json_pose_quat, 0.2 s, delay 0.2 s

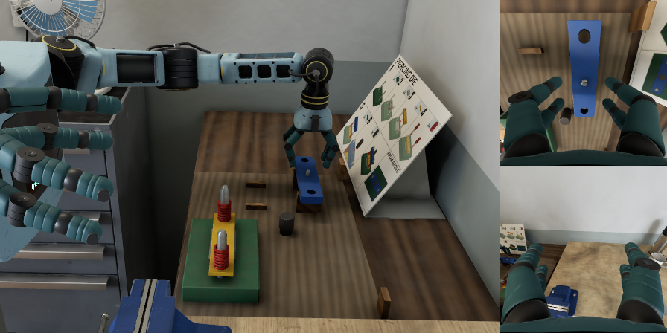R 305 -345 500, 94 16 -29, 16 -99 -4, 112, tips 19 -66 131, 19 66 131, -19 66 131, -19 -66 131. L 578 378 123, 0 0 -100, 100 -1 0, 59, tips 19 38 131, 19 -38 131, -19 -38 131, -19 38 131. Base. Camera 418 -717 704, 2 87 -48, 100 0 3
{"right": {"position": [0.305, -0.345, 0.500], "rotation": [0.064, -0.802, -0.051, -0.591], "gripper": 0.112, "thumb": [0.019, -0.066, 0.131], "index": [0.019, 0.066, 0.131], "middle": [-0.019, 0.066, 0.131], "ring": [-0.019, -0.066, 0.131]}, "left": {"position": [0.578, 0.378, 0.123], "rotation": [0.000, 0.711, 0.704, -0.001], "gripper": 0.059, "thumb": [0.019, 0.038, 0.131], "index": [0.019, -0.038, 0.131], "middle": [-0.019, -0.038, 0.131], "ring": [-0.019, 0.038, 0.131]}, "base": [0.000, 0.000, 0.000]}

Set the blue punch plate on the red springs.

{"left": {"position": [0.579, 0.378, 0.115], "rotation": [0.003, 0.707, 0.708, 0.003]}}
